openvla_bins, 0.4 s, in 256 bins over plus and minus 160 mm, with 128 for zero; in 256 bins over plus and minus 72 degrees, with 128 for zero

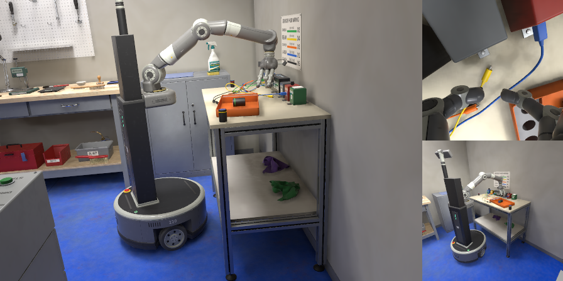R 340 -313 2088, 1 99 17, -40 16 -90, 26, tips 0 -26 158, 30 125 157, 0 23 160, -30 125 157. Base. Camera 1274, -8 -95 -30

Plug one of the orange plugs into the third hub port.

131 133 128 128 128 128 43 128 128 128 128 128 128 128 128 128 128 128 128 128 128 128
